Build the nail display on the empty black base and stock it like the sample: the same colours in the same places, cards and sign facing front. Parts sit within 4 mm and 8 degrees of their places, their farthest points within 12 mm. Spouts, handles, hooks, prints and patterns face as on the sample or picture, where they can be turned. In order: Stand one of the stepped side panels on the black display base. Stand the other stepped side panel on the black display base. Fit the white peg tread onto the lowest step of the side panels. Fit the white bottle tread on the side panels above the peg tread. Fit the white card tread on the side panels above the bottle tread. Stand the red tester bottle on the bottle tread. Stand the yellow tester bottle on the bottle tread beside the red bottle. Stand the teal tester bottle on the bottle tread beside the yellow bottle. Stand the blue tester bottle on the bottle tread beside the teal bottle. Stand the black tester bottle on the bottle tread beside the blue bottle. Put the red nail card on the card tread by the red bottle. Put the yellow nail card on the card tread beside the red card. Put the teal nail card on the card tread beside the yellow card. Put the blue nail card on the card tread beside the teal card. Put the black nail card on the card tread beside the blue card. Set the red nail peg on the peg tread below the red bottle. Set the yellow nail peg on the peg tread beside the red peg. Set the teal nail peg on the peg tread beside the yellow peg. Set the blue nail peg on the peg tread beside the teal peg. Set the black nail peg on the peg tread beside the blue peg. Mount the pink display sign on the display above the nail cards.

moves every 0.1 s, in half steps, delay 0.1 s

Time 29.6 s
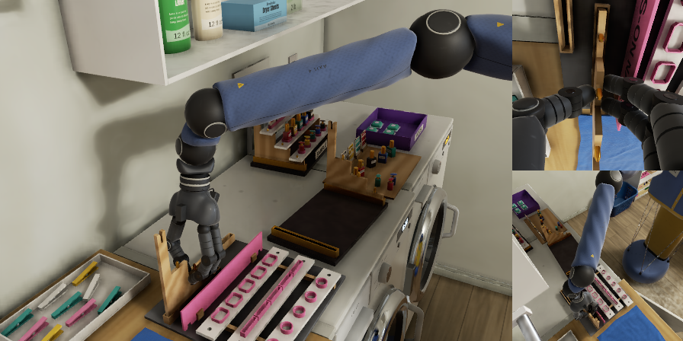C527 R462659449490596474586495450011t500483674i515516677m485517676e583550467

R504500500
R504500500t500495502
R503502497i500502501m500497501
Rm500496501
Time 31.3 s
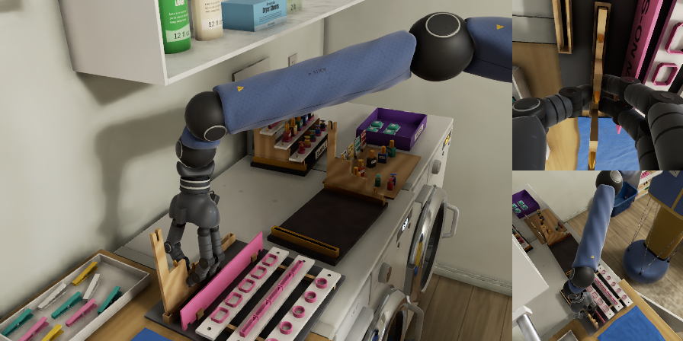C527 R462660449490596475586496450002t500485674i515510675m485509677e583551466

R504462500
R504448500
R511438504500506500500
R521442508500514500500
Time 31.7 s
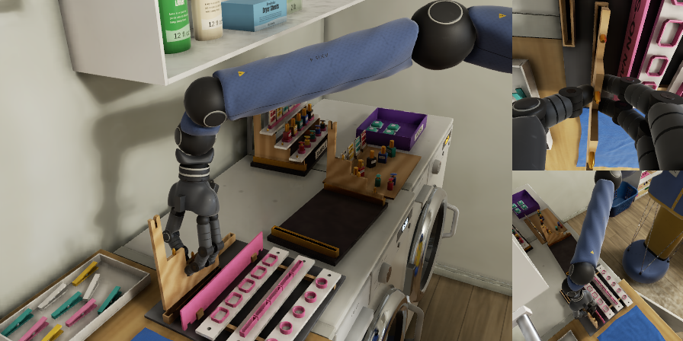C527 R463652450490596475586496449002t500486674i515511675m485509677e583546468

R535446519500528500500
R550450527501540498500
R563448538500548500500e556464608
R574448542498554499500e569456613
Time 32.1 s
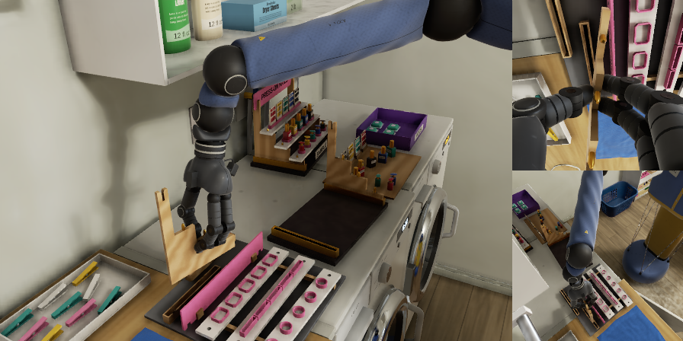C527 R472640456483596480569496428002t500486674i515511675m485509677e595535491

R586454549498562499500
R593462553498566499500
R596480557498566499500
R596498559498566499500
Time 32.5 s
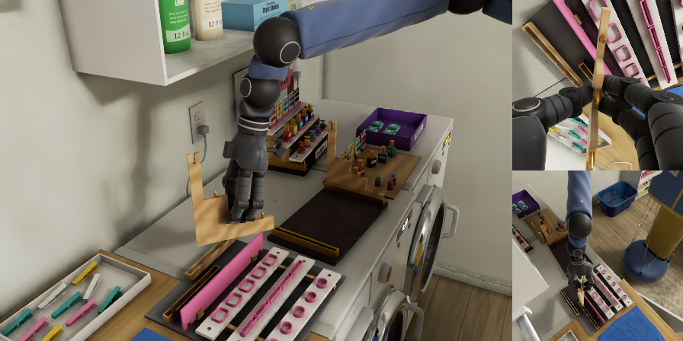C527 R491632468475596489529496404002t500486674i515511675m485509677e613530516

R596518557499566497500i500489496m500482492e565518573
R593532553501568498500
R588544550501568498500
R583558547499566497500
